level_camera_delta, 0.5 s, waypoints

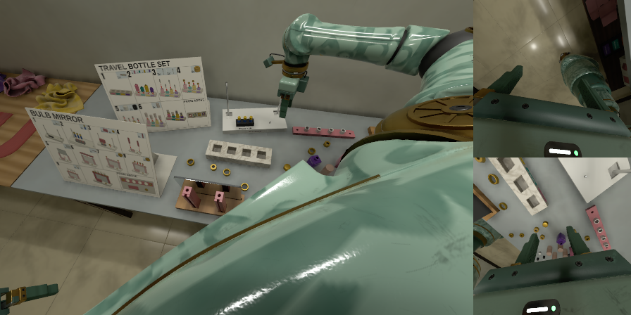R 169 418 434, 5 99 -14, 46 10 88, 56. L -461 472 -102, 0 100 1, 82 -1 57, 110. Base. Head -35 60. Camera 659, 0 87 50, 100 0 0

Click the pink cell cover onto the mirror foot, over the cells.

R595479490488573476500 L500500500 B500500500
